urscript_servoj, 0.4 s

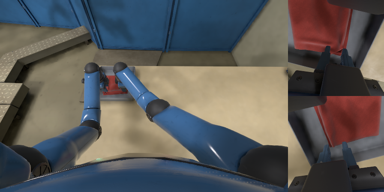R joints -35 43 45 -2 -80 -54, 597 134 862, 14 5 -99, 99 -2 14, 32. L joints 7 22 82 4 -95 -97, 594 261 861, 14 -5 -99, -99 1 -14, 29. Torso joints 705. Base. Head 0 60. Camera 97 0 1614, 50 0 -87, 0 -100 0
servoj([-0.6100, 0.7550, 0.7813, -0.0429, -1.3893, -0.9437]) # right
rq_move(168) # right
servoj([0.1145, 0.3757, 1.4263, 0.0627, -1.6644, -1.6903]) # left
rq_move(176) # left
set_torso([0.705])
set_base([0.000, 0.000, 0.0000])
set_head([0.0000, 1.0491])

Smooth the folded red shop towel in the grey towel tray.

servoj([-0.6112, 0.7582, 0.7498, -0.0481, -1.3549, -0.9405]) # right
rq_move(176) # right
servoj([0.1090, 0.3970, 1.3760, 0.0611, -1.6450, -1.6863]) # left
rq_move(184) # left
set_base([0.000, 0.000, -0.0004])
set_head([-0.0022, 1.0489])
